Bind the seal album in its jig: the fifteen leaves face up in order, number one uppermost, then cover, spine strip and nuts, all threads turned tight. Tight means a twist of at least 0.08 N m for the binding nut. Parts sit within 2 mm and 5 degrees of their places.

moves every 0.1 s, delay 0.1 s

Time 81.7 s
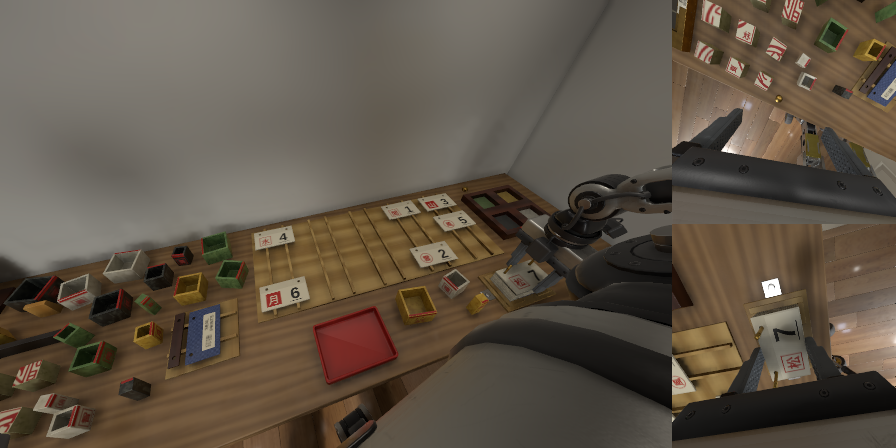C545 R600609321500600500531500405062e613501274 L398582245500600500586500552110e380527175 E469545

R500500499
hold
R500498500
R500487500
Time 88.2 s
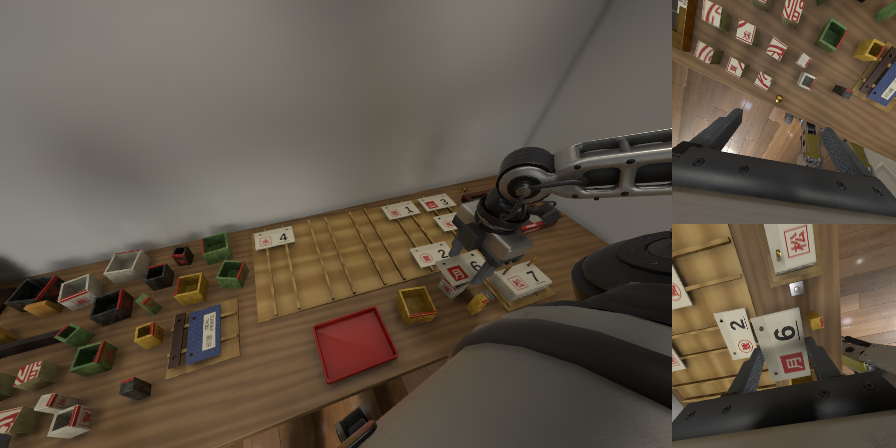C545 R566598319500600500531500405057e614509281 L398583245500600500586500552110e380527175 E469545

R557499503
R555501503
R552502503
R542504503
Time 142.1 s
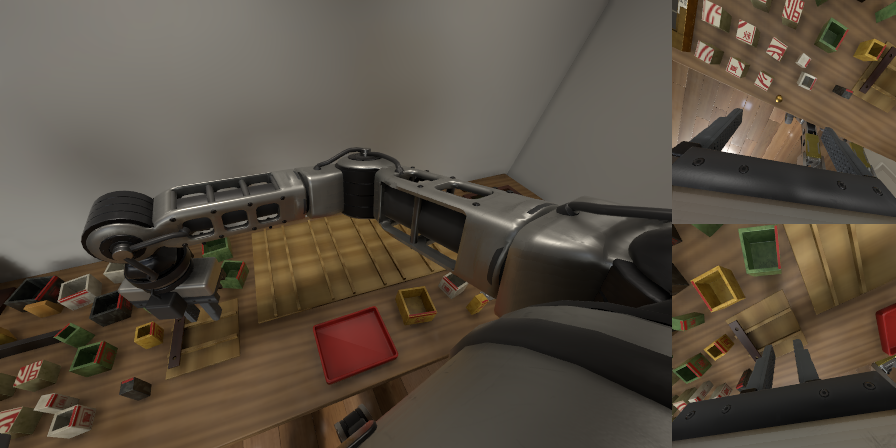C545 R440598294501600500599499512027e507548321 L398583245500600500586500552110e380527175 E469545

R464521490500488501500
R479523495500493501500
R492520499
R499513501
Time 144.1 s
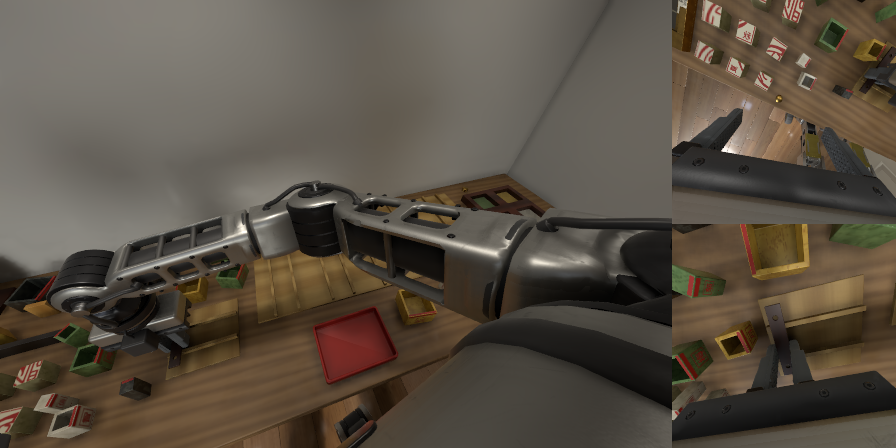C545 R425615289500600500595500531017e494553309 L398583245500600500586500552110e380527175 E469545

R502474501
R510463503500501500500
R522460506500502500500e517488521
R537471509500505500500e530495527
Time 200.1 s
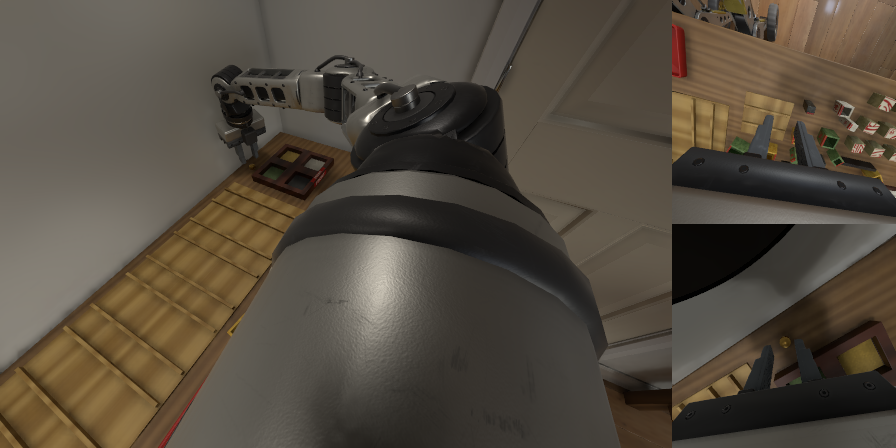C552 R435607398487598513573500569030e504543356 L411580181500600500459500409030e441524115 E430552

R499520502
R500514501
R500507500
R500502500
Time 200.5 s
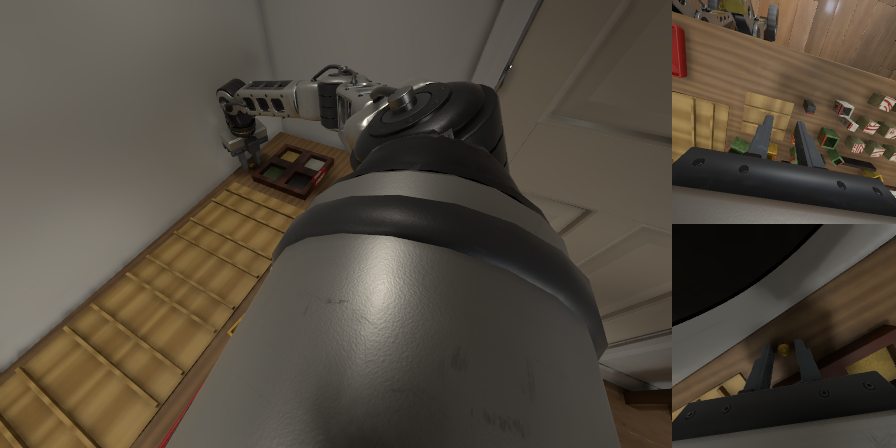C552 R435614399487598513573500569030e502546355 L411580181500600500459500409030e441524115 E430552

R500500500
R500500500500500500480
hold
hold
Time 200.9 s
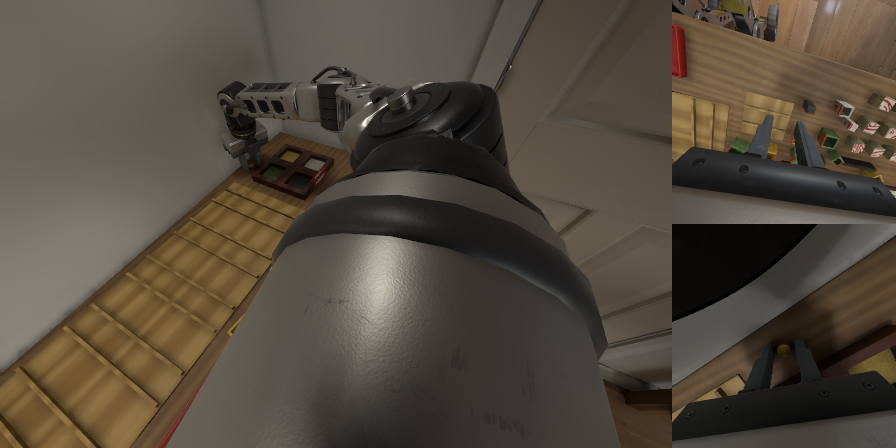C552 R434615399487598513573500569023e502546355 L411580181500600500459500409030e441524115 E430552

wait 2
R500500500500500500493
R500498500500500500504
R500488500
R500475500
R502461499
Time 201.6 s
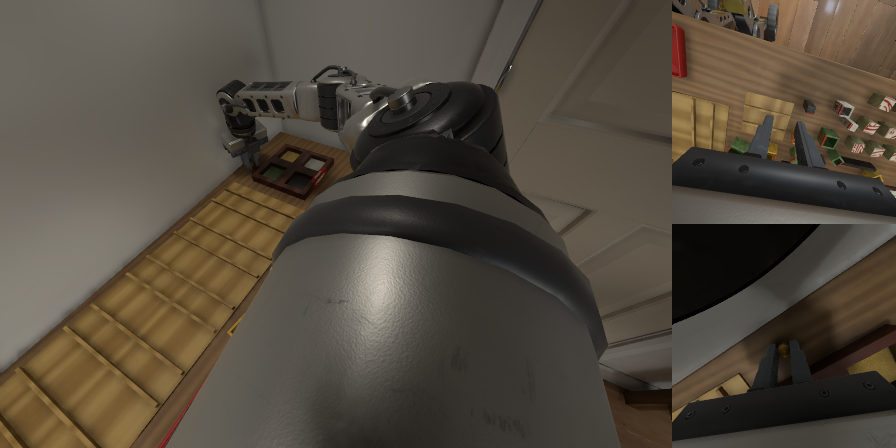C552 R434613399487598513573500569017e503545355 L411580181500600500459500409030e441524115 E430552

R505453496500499500500
R514456487500498500500
R525467476500497500500
R534483468500495500500
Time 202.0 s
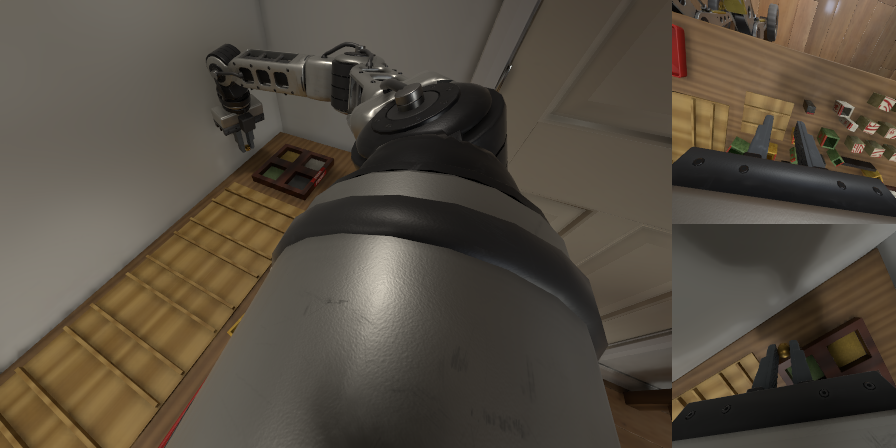C552 R437595396487598514572500570017e510538358 L411580181500600500459500409030e441524115 E430552

R539495464499493500500
R540501462499491500500
R540501462499490500500
R541501461499490499500
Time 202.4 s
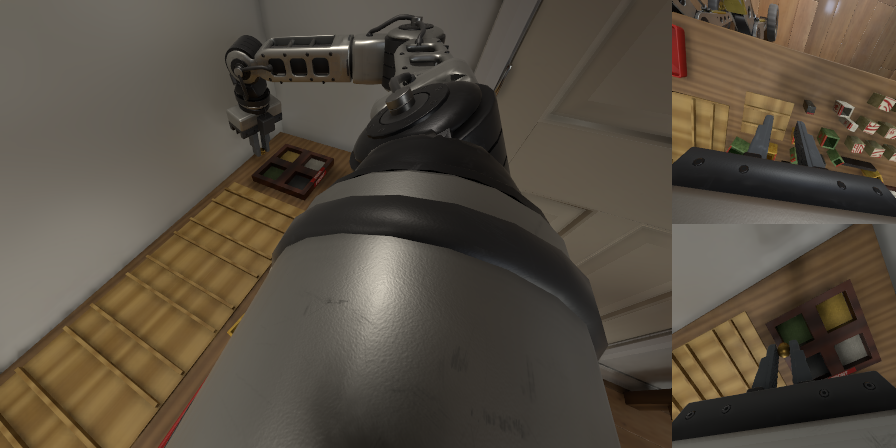C552 R452591382485598513565500576017e530529358 L411580181500600500459500409030e441524115 E430552

R541502461499490499500
R540502462499489500500e536473483
R540502462499489500500e534473480
R540501462499490500500e532473477
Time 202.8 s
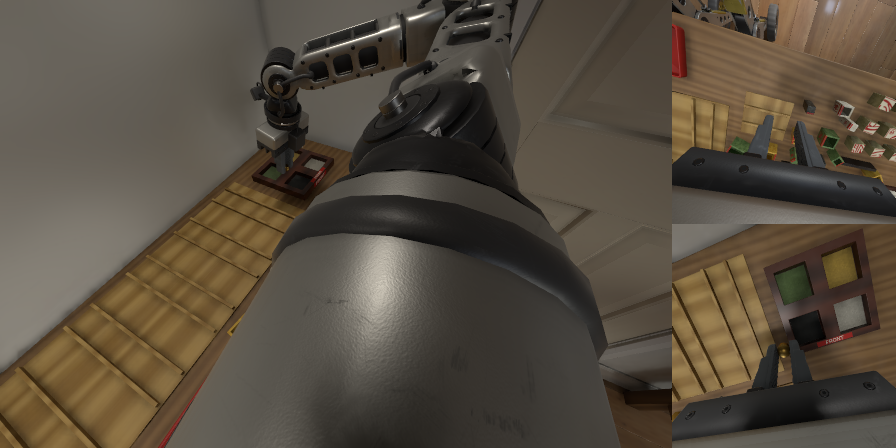C552 R470591366484598510552499585017e547517352 L411580181500600500459500409030e441524115 E430552

R540501462499490499500
R537500465500491500500
R533501469500492500500
R524500477499494500500
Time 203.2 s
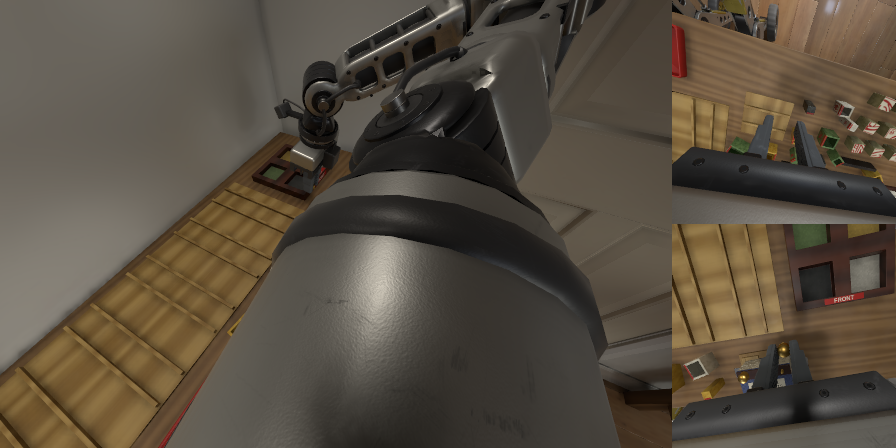C552 R486591350483598508540500592017e560505341 L411580181500600500459500409030e441524115 E430552

R516500485499496500500
R508501493
R502501498500499500500
hold
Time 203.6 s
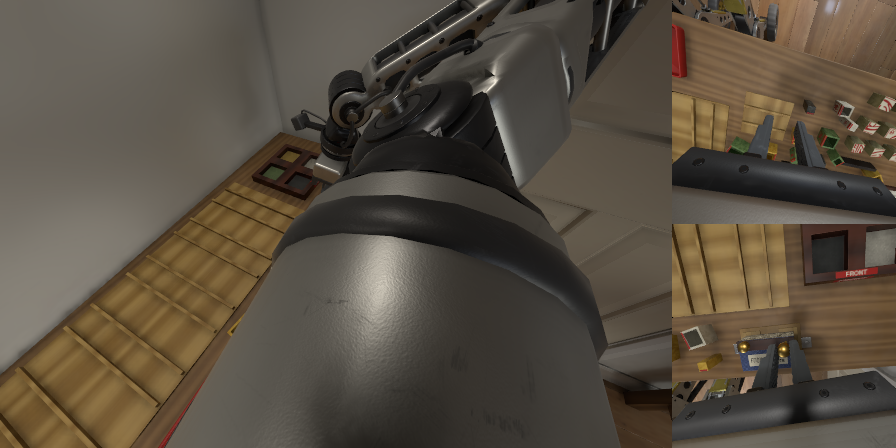C552 R494591343482598506534500594017e565500334 L411580181500600500459500409030e441524115 E430552

hold
R501508500
R502515500
R501516500
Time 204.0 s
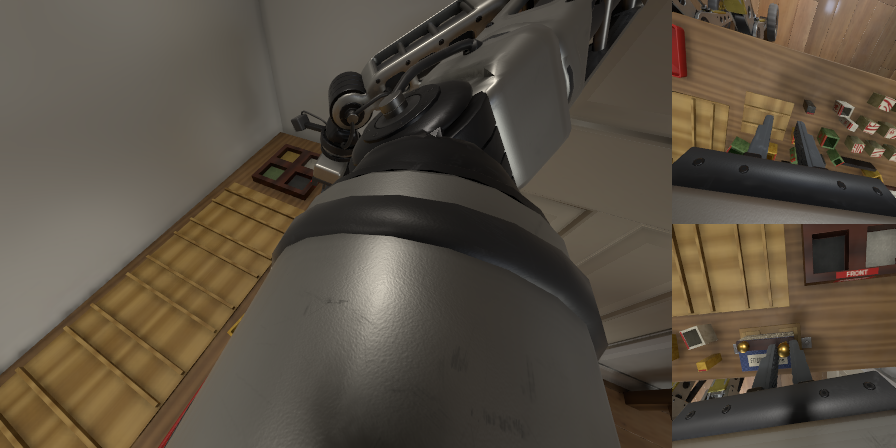C552 R494593343482598506533500594017e565500335 L411580181500600500459500409030e441524115 E430552

R500511501
R500508500
R500506500
hold
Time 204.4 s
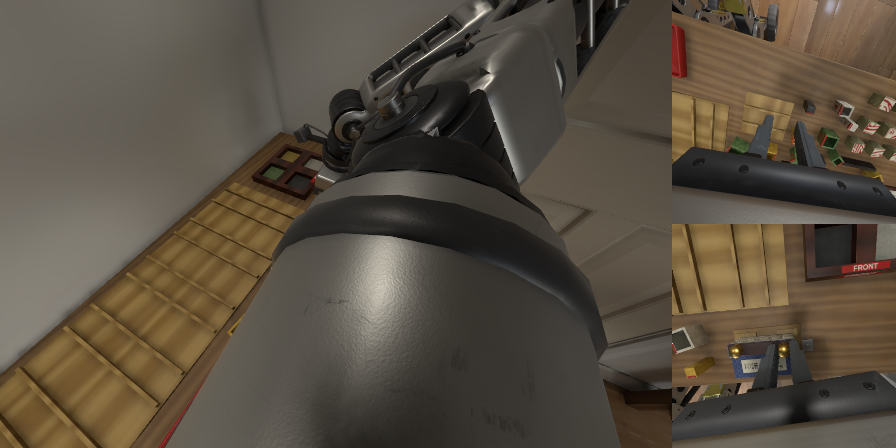C552 R494598343482598506533500594017e563502338 L411580181500600500459500409030e441524115 E430552

R500501500
hold
hold
R500500500500500500510
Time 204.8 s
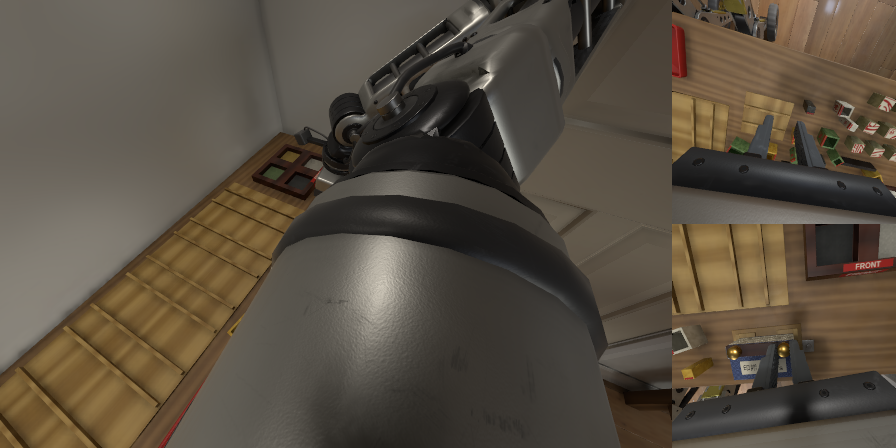C552 R494599343482598506533500594017e562502338 L411580181500600500459500409030e441524115 E430552

R500500500500500500508
hold
hold
R500500500500500499500
R500500500499498495500
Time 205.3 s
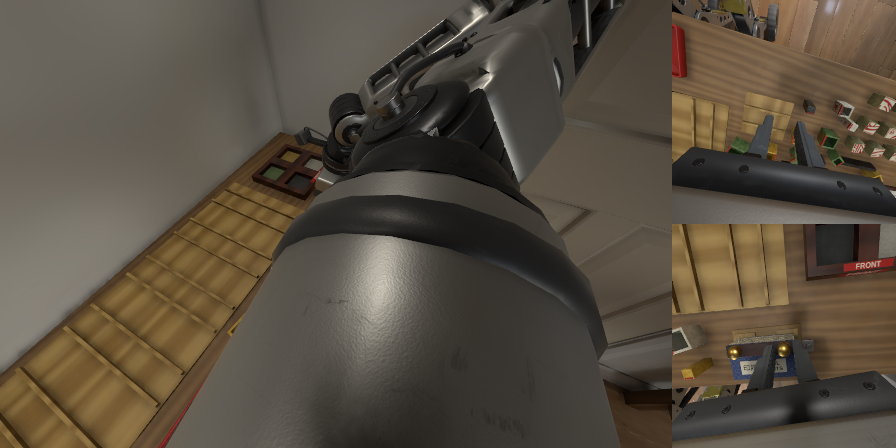C552 R494599343482598506533500594025e562502338 L411580181500600500459500409030e441524115 E430552

R500501500497496490500
R501502500496495488500
R501501500496496488485
R500500500498498492500
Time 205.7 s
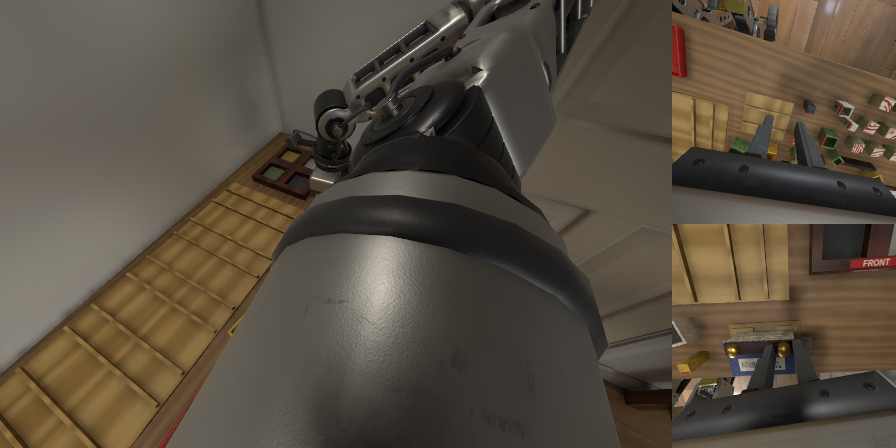C552 R494599343495600501528500596025e558505342 L411580181500600500459500409030e441524115 E430552

R500500500499499497500
R500500500
R500500500500504500500
R500501500500523500500e504504499
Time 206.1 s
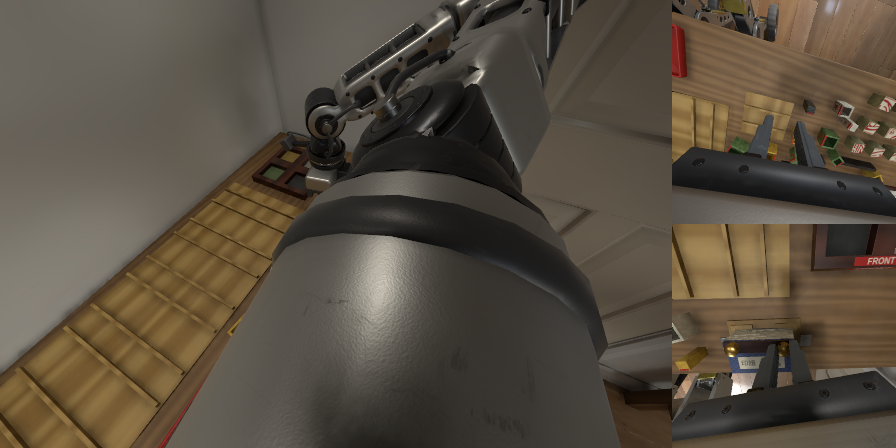C552 R494599343500600500527500596017e556507345 L411580181500600500459500409030e441524115 E430552

R500501500500544500504
R500501500500555500500
R500501500500558500500
R500501500500558500500
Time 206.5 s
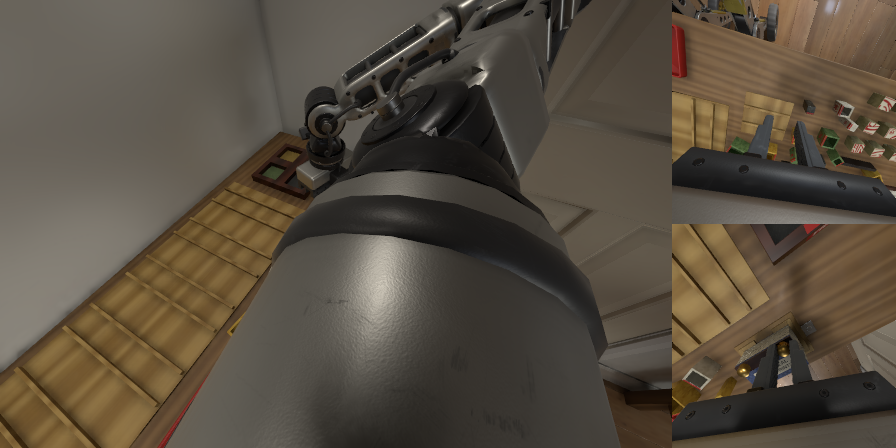C552 R494599343500600500579500561017e557508345 L411579181500600500459500409030e441524115 E430552

R500501501500558500500e502504500
R500501501500557500500
R500501501500557500500
R501501501500558500500
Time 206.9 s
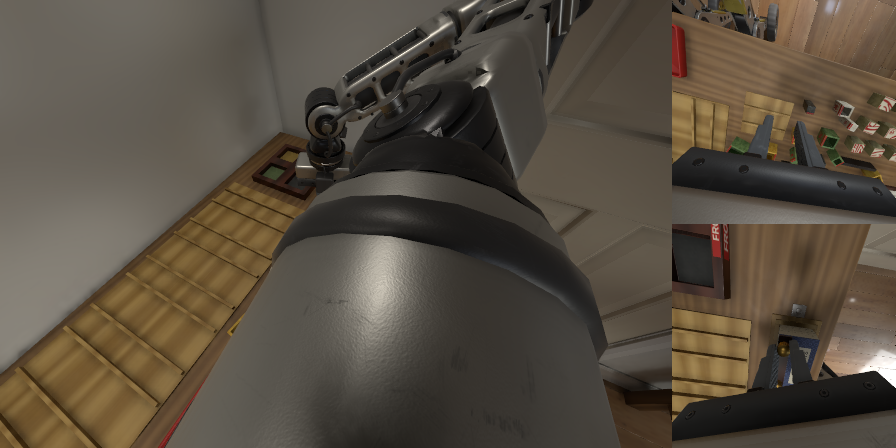C552 R494599343500600499598500482017e557509345 L411580181500600500459500409030e441524115 E430552

R501501501501558500500e502504499
R501501500501558500500
R501501500500557500500
R501501500500557500500
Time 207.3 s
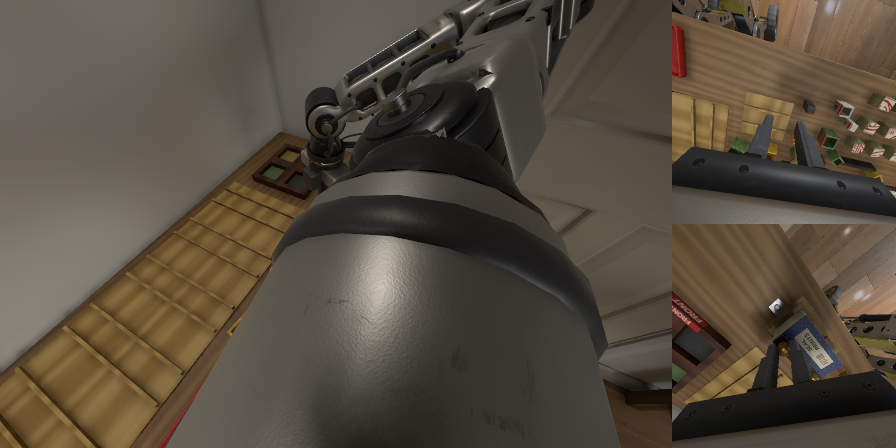C552 R494599343500600500551500414017e558510344 L411579181500600500459500409030e441524115 E430552

R501501500500558500500
R501501500500558500500e502504500
R501501500500558500500
R501501500500557500500
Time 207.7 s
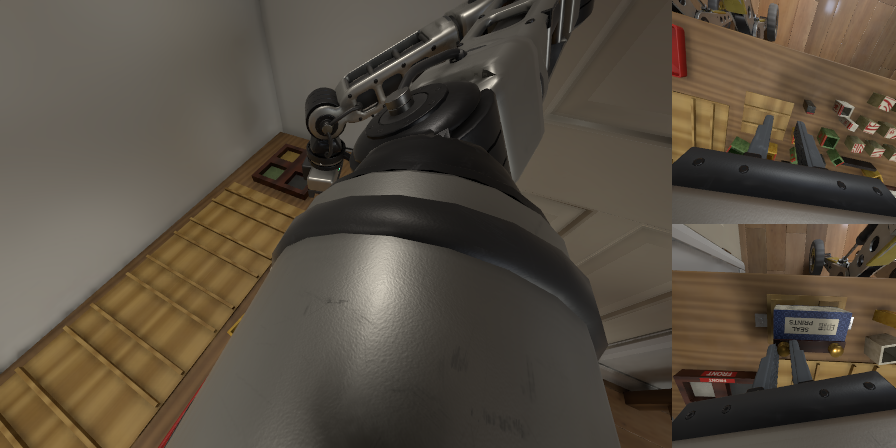C552 R494599343500600500470500405017e558511344 L411580181500600500459500409030e441524115 E430552

R501501500499557500500
R501501500499558500500e502504499
R501501499500558500500
R501501499500557500500
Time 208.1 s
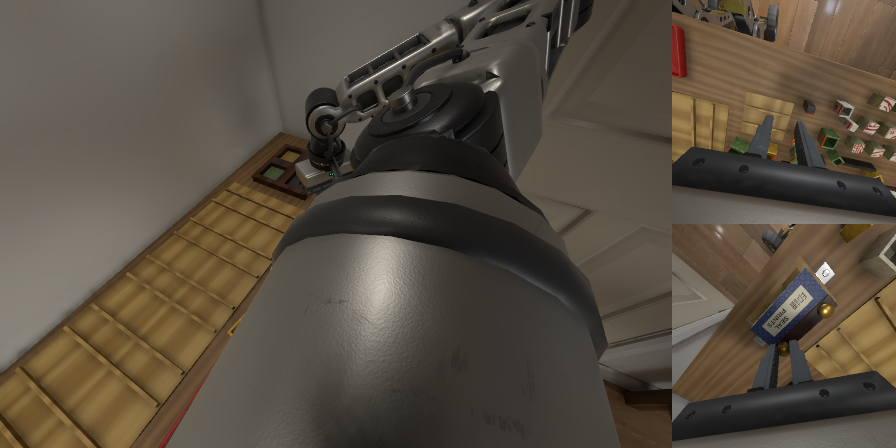C552 R494599343500600500409500459017e559511344 L411580181500600500459500409030e441524115 E430552

R500501499499557500500
R500501499499558500500
R500501499500558500500e502505500
R500501499500557500500
